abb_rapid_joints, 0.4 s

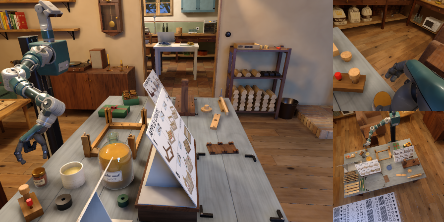R joints 53 77 -64 53 46 -84 140, 371 -785 133, 20 -36 -91, -87 -50 0, 60, tips 15 9 125, 24 84 125, 6 84 125, -10 40 66, -22 39 60. Torso joints 688. Base. Camera 979 -1475 656, -9 91 -40, 100 9 -1
MoveAbsJ [53.4,76.7,-64.2,52.6,46.1,-84.5,139.9], vmax, fine, tool0;
g_MoveTo 60.2;
Set_thumb [15.0,8.8,124.6];
Set_index [24.0,83.8,125.4];
Set_middle [6.3,84.4,125.5];
Set_ring [-9.9,40.3,65.7];
Set_little [-21.6,39.4,59.5];
Set_torso [688.4];
Set_base [0.0,0.0,0.0];

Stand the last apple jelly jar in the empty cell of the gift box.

MoveAbsJ [49.3,72.8,-64.6,47.8,46.5,-79.7,142.1], vmax, fine, tool0;
g_MoveTo 60.6;
Set_thumb [15.2,8.1,124.5];
Set_index [23.8,83.5,125.4];
Set_middle [6.3,84.0,125.5];
Set_ring [-9.9,40.4,65.3];
Set_little [-21.0,38.7,58.7];
Set_base [0.0,-0.1,0.0];
